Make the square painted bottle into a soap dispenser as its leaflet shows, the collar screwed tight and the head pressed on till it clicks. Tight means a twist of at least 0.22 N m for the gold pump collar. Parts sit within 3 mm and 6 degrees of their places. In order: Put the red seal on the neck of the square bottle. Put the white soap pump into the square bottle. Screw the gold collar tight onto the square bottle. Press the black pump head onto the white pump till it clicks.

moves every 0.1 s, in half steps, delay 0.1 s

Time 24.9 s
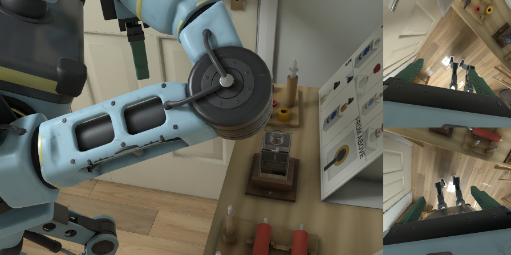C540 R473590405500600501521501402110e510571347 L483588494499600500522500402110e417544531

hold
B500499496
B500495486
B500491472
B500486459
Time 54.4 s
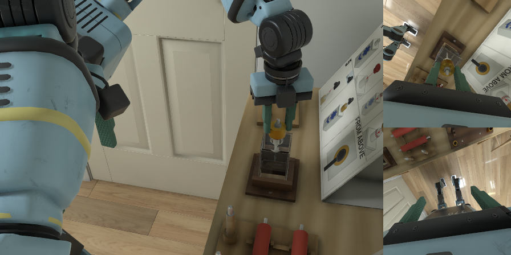C540 R463590335501600500464501407110e462572266 L537640411500600500599500510034e495548464

L500508500
hold
hold
L500504502500530500500
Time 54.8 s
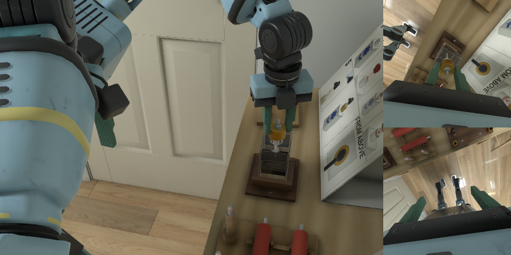C540 R463590335501600500464501407110e462571266 L538641411500600500599500510034e496548463

L500504502500562500500
L500504502500586500500
L500504502500600500500
L500504502502608500500
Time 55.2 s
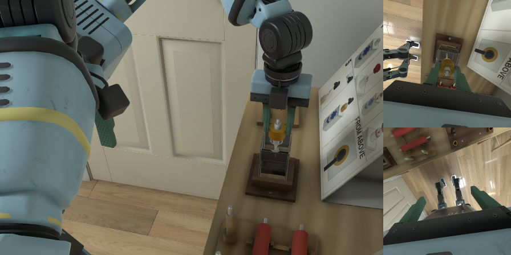C540 R463590335501600500464501407110e462572266 L538641411500600500593500462034e496551466

L500504502502610498500
L500504502500610498500
L500504502500610500500
L500504502502610500500
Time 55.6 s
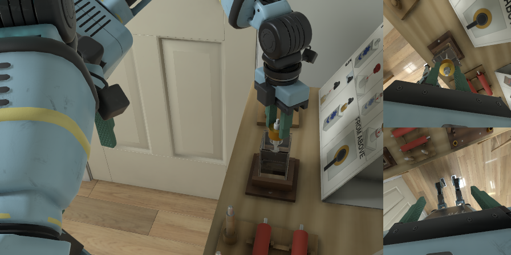C540 R463590335501600500464501407110e462572266 L538641411500600500537500407034e497555469

L500504502502610500500
L500504504502610500500
L500504504502610498500
L500504504502612498500
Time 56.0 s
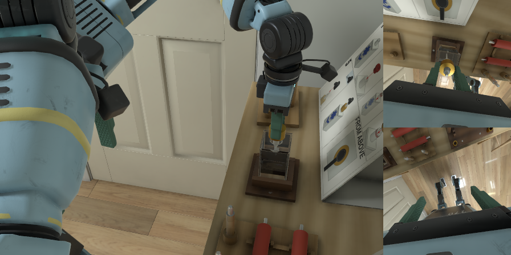C540 R463590335501600500464501407110e462572266 L538641411500600500459500409034e497559471

L500504502502610498500
L502504502502608500500
L502504504502610498500
L502504504502612498500
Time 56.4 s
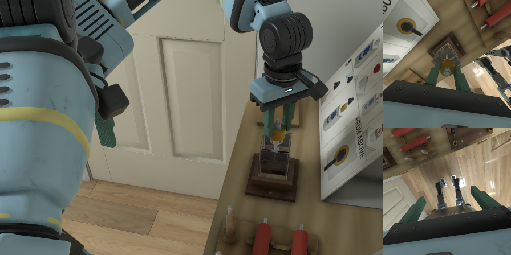C540 R463590335501600500464501407110e462572266 L538641411499600500406499467034e498562472

L500504502502612498500e501516508
L500504502502610498500
L502504502500610498500
L502504504500610498500
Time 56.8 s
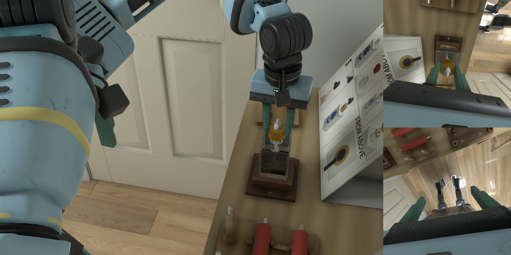C540 R463590335501600500464501407110e462571266 L537641411500600500411500546034e498565473

L502504502500610498500
L500504502500610498500
L500504502500610498500
L500504502500612498500e502518506
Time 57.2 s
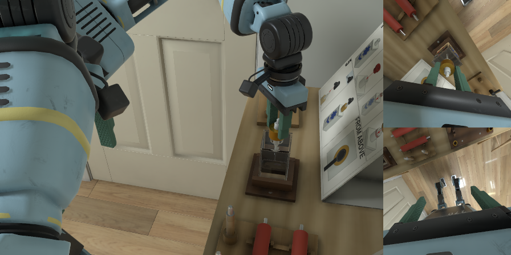C540 R463590335501600500464501407110e462571266 L537641411500600500472500596034e498566474

L500504502502610498500
L502504502502596500500
L502502502500576500500
L500502502500542500500
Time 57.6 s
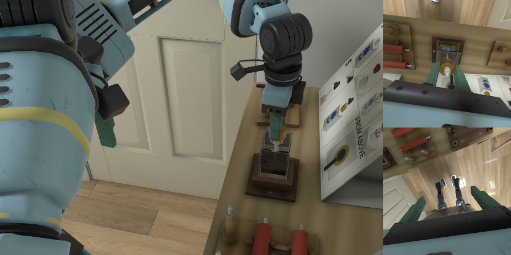C540 R463590335501600500464501407110e462571266 L538641411500600500544500590034e499569475

hold
L500502500500504500500
hold
hold
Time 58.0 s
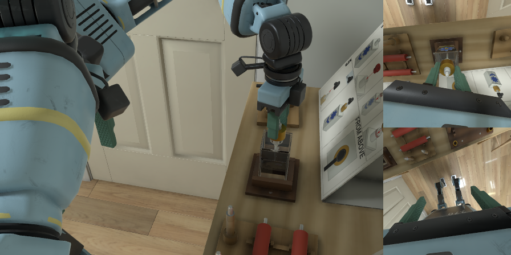C540 R463590335501600500464501407110e462571266 L537641411500600500555500584034e498569475

L502502502500500500514
L502502502500500500507
L500502500
hold
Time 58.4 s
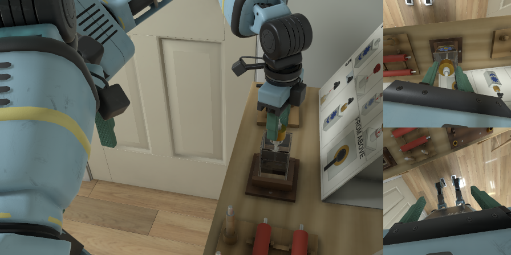C540 R463590335501600500464501407110e462571266 L538642411500600500555500584041e498569475

L500500500500494500500
L500500500500470500500
L500500500500442500500
L500498500500418500500
